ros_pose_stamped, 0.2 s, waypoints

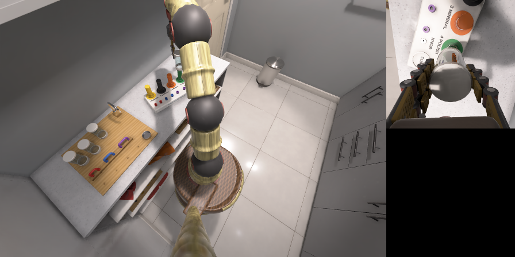R 532 -481 228, -1 1 -100, 100 7 -1, 54. Base. Camera 13 133 795, 25 -37 -89, -83 -55 0
pose: {position: {x: 0.5325, y: -0.4807, z: 0.2281}, orientation: {x: -0.683, y: -0.731, z: -0.001, w: 0.006}}
gripper: {position: 0.0541}
base: {forward: 0.0000, left: 0.0000, turn_left: 0.000}

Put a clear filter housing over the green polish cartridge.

pose: {position: {x: 0.5340, y: -0.4815, z: 0.2219}, orientation: {x: -0.683, y: -0.731, z: -0.004, w: 0.002}}
gripper: {position: 0.0447}
base: {forward: 0.0000, left: -0.0001, turn_left: 0.000}
